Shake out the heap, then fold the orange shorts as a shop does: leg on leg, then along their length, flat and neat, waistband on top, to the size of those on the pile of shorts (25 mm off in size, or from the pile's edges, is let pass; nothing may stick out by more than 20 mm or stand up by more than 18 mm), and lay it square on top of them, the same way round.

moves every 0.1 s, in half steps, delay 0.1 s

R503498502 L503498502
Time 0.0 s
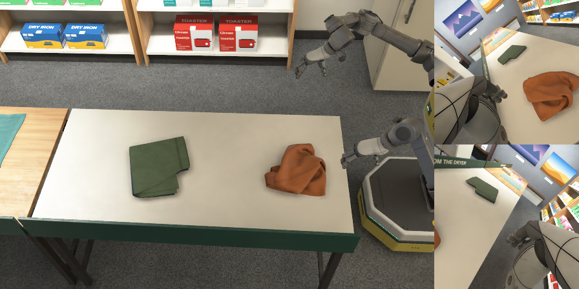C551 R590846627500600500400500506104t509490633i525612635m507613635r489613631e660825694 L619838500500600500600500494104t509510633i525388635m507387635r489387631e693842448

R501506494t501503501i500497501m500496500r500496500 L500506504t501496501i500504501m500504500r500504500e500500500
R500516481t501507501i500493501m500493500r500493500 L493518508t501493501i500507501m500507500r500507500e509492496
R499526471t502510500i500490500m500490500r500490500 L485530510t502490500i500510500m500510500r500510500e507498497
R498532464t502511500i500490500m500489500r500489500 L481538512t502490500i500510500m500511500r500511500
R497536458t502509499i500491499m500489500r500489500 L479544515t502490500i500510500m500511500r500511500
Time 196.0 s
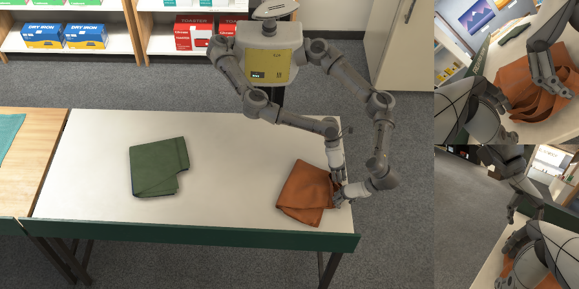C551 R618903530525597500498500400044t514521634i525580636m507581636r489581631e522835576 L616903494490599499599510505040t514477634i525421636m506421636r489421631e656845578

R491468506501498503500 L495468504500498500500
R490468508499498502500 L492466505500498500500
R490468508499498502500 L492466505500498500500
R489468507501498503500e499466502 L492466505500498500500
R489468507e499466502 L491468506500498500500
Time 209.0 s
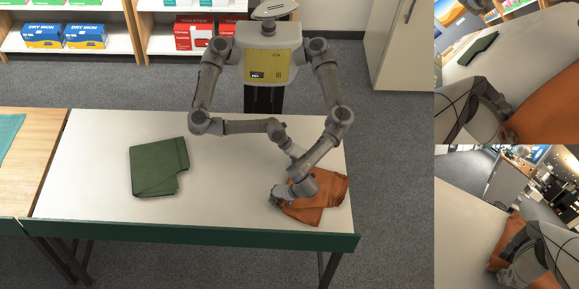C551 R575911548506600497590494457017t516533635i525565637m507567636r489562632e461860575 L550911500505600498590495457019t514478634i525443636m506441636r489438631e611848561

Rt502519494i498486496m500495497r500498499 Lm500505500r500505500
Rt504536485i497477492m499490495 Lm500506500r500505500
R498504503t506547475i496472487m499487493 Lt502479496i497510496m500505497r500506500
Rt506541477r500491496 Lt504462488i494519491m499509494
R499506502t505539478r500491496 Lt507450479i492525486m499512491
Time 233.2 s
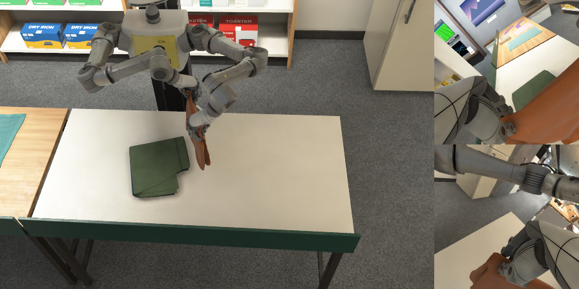C551 R453837590499600500598501520003t517542633i526561637m505561635r488559631e349814600 L465837538499600500598501521002t516465633i526446636m505446637r489448632e525810616

Rt506542476 Lt506458478
Rt506542476 Lt506458478
Rt506542476 Lt506458478
Rt506542476 Lt506458478
Rt506542476 Lt506458478
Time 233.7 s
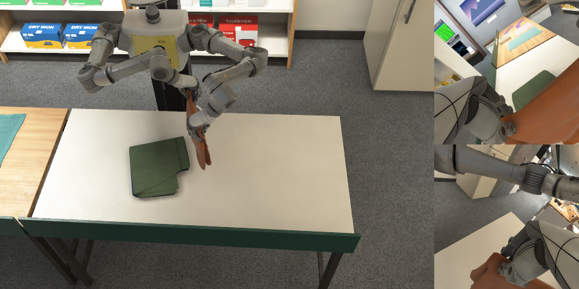C551 R453837590499600500598501520003t517542633i526561637m505561635r488559631e349814600 L465837538499600500598501521002t516465633i526446636m505446637r489448632e525810616

Rt506542476 Lt506458478
Rt506542476 Lt506458478
Rt506542476 Lt506458478
Rt506542476 Lt506458478
Rt506542476 Lt506458478
Rt506542476 Lt506458478
Rt506542476 Lt506458478
Rt506542476 Lt506458478
Rt506542476 Lt506458478
Rt506542476 Lt506458478
Rt506542476 Lt506458478
Rt506542476 Lt506458478
Rt506542476 Lt506458478
Rt506542476 Lt506458478
Rt506542476 Lt506458478
Rt506542476 Lt506458478
Rt506542476 Lt506458478
Rt506542476 Lt506458478
Rt506542476 Lt506458478
Rt506542476 Lt506458478
Rt506542476 Lt506458478
Rt506542476 Lt506458478
Rt506542476 Lt506458478
Rt506542476 Lt506458478
Rt506542476 Lt506458478
Rt506542476 Lt506458478
Rt506542476 Lt506458478
Rt506542476 Lt506458478
Rt506542476 Lt506458478
Rt506542476 Lt506458478
Rt506542476 Lt506458478
R498504503t506542476 L498504503t506458478
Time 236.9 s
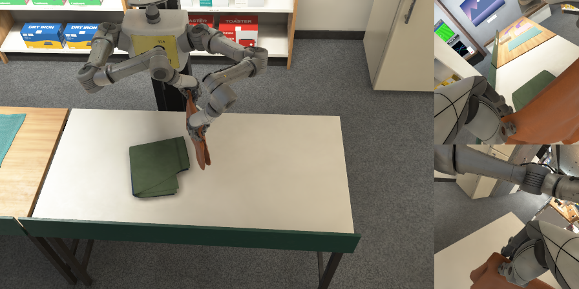C551 R453837590499600500598501520003t517542633i526561637m505561635r488559631e349814600 L465837538499600500598501521002t516465633i526446636m505446637r489448632e525810616

R501512503t506542476 L501512503t506458478
R502520501t506542476 L502520501t506458478
R503522502t506542476 L502522501t506458478
R501524503t506542476 L499524502t506458478
R501526503t506542476 L499524502t506458478
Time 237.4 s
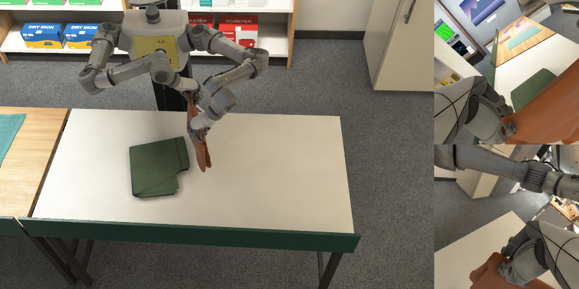C551 R454842590499600500598501521003t517542633i526561637m505561635r488559631e349816600 L465842537499600500598501521002t516465633i526446636m505446637r489448632e526812617

R499528502t506542476 L500526500t506458478
R500528500t506542476 L500528500t506458478
R500528500498498499500t506542476 L498530499501498498500t506458478
R499530502t506541476 L500530500t506458478
R497530501t506541476 L498530499t506458478
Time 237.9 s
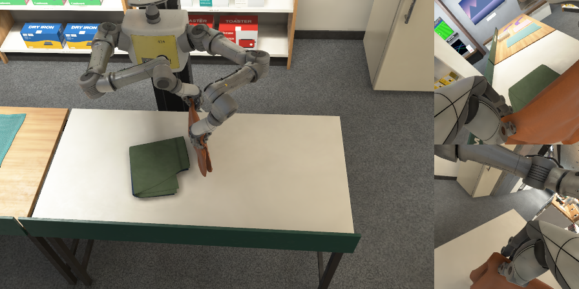C551 R455850589499600500598501521003t517543633i526561637m505562635r488559631e349821599 L466850537500600500598500521002t516465633i526446636m505446637r489448632e527815617

R498530499501500498500t506541476 L498528499t506458478
R496530500t506541476 L496530500t506458478e495510492
R493532500t506541476 L494530499t506458478
R487530499t506541476 L488530497t506458478
R479530499t506541476 L480532497t506458478
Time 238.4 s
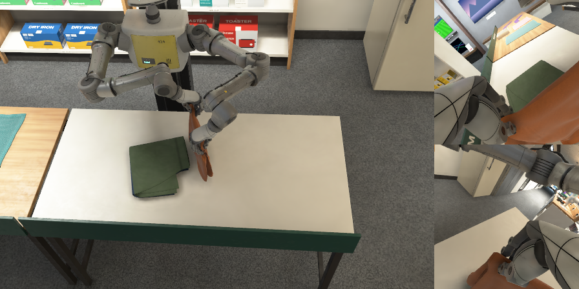C551 R454859589500600501598500521003t517543633i526561637m505561635r488559631e347827599 L465859536500600501598500522002t516465633i526446636m505446637r489448632e527818616

R473530498t506541476 L472530497t506458478
R466530498t506541476e472520499 L466530498t506458478
R464528497t506541476e469518500 L464528497t506458478
R463526496t506541476e466518503 L464524497t506458478
R463524496t506541476 L463524496498500499500t506458478
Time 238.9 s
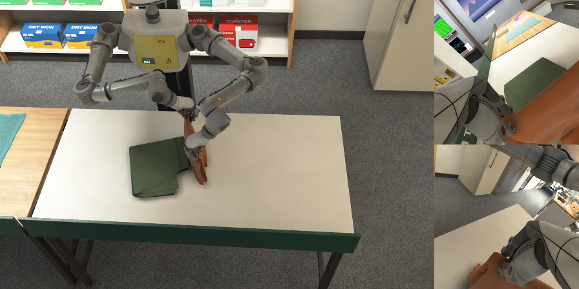C551 R447867587500600500598500521003t517543633i526561637m505562635r488559631e340832599 L458867534500600501598500522002t516465633i526446636m505446637r489448632e525822613

R461520495t506541476 L461520495t506458478
R458522496t506541476 L459520494t506458478
R456520495t506541476 L456518495t506458478
R456518495t506541476 L458518493t506458478e470506480
R455516494499500497500t506541476 L456516495499500497500t506458478e467506478
